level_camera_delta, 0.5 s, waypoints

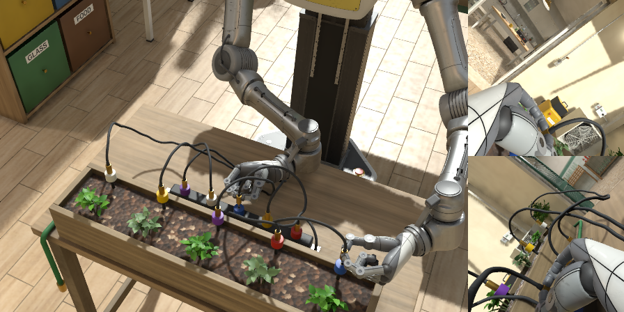R 19 1006 819, -35 0 -94, -94 4 35, 0, tips 18 41 122, 19 62 122, 7 49 68, -11 47 60. L 219 907 605, -98 1 18, 18 -4 98, 0, tips 18 -41 121, 19 -62 122, 7 -49 68, -12 -47 60. Base. Camera 1097, 1 72 69, 100 -1 0

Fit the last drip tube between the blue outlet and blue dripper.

R499519501501500500501t504534481i507469477m500499501r500499500 L500521500500500500500t504468482i507531477m500500500r500501500 B500500500
